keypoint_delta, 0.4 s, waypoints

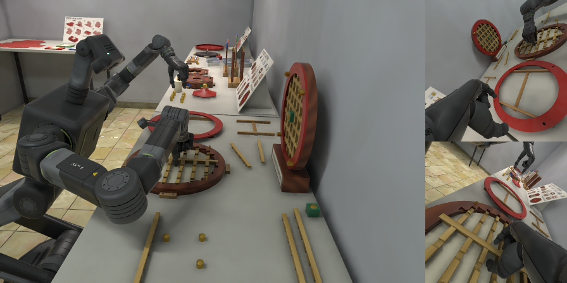R -104 522 976, 2 100 5, 5 -5 100, 23, tips 15 19 124, 15 69 126, 6 44 70, -10 41 64, -22 39 58. L -144 394 1459, 13 98 -12, -73 18 66, 41, tips 15 -8 124, 15 -85 126, 6 -44 74, -10 -40 66, -21 -39 60. Base. Camera 547, 1 42 91, 100 -4 0

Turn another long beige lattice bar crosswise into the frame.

R501493499499499506499499496t500505500i500500500m500500504r500499502l501500502 L500500500500500500500500500t499500500i499500500m500500500r499500500l500500499 B500500500
